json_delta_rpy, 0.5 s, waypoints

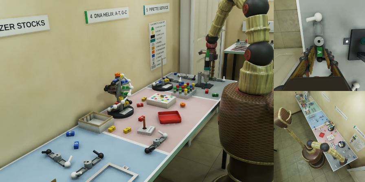R 232 -548 35, 1 0 -100, 36 93 1, 32. Base. Camera 322 1284 603, 24 -91 -35, -97 -23 -5

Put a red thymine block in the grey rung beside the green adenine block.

{"arm": {"position": {"x": -8.1, "y": 8.5, "z": 39.3}, "rotation": {"roll": -0.1, "pitch": -0.2, "yaw": 3.4}}, "base": {"forward": -0.1, "left": 0.0, "turn_left": 0.0}}
